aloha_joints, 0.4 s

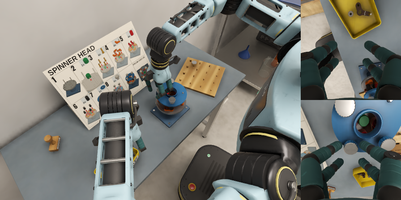R joints 104 11 -99 91 103 -78 -85, 435 46 163, 2 8 -100, -96 29 0, 29, tips 19 -22 131, 19 22 131, -19 22 131, -19 -22 131. L joints 128 72 -122 125 -79 87 25, 386 275 175, 0 0 -100, 91 -42 0, 46, tips 19 31 131, 19 -31 131, -19 -32 131, -19 31 131. Torso joints 664. Base. Camera 184 406 739, 36 -44 -82, -82 -57 -5
[2.234, 1.252, -2.137, 2.186, -1.374, 1.512, 0.439, 0.41, 0.019, 0.031, 0.131, 0.019, -0.031, 0.131, -0.019, -0.032, 0.131, -0.019, 0.031, 0.131, 1.813, 0.198, -1.735, 1.596, 1.797, -1.369, -1.484, 0.26, 0.019, -0.022, 0.131, 0.019, 0.022, 0.131, -0.019, 0.022, 0.131, -0.019, -0.022, 0.131, 0.664, 0.000, 0.000, 0.000]

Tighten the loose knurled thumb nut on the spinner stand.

[2.235, 1.252, -2.137, 2.185, -1.373, 1.513, 0.439, 0.41, 0.019, 0.031, 0.130, 0.019, -0.032, 0.131, -0.019, -0.032, 0.131, -0.019, 0.032, 0.131, 1.731, 0.190, -1.656, 1.576, 1.795, -1.469, -2.655, 0.25, 0.019, -0.023, 0.131, 0.019, 0.022, 0.131, -0.019, 0.023, 0.131, -0.019, -0.022, 0.131, 0.664, 0.000, 0.000, 0.000]
